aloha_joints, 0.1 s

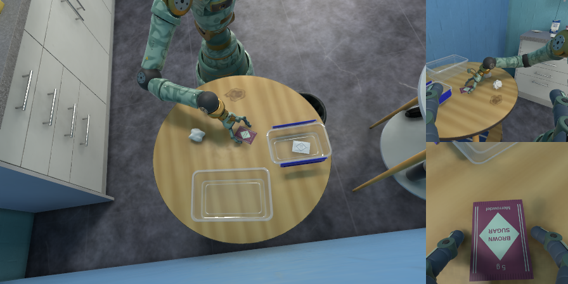R joints 17 54 -14 109 52 -54 95, 461 -264 9, 66 23 -71, 33 -94 0, 55, tips 0 -33 96, 0 33 97. L joints 56 39 -6 100 -50 89 -129, 379 134 309, -15 -98 -12, -99 15 -1, 83, tips 0 50 96, 0 -49 97. Torso joints 267. Camera 738 -477 800, -38 13 -92, 65 75 -16
[0.975, 0.676, -0.109, 1.749, -0.869, 1.558, -2.256, 1.00, 0.000, 0.050, 0.096, 0.000, -0.049, 0.097, 0.292, 0.935, -0.236, 1.897, 0.900, -0.943, 1.657, 0.66, 0.000, -0.033, 0.096, 0.000, 0.033, 0.097, 0.267]

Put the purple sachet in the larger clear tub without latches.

[0.976, 0.675, -0.109, 1.748, -0.869, 1.558, -2.256, 1.00, 0.000, 0.050, 0.096, 0.000, -0.049, 0.097, 0.292, 0.935, -0.236, 1.895, 0.903, -0.944, 1.657, 0.53, 0.000, -0.027, 0.096, 0.000, 0.028, 0.097, 0.267]
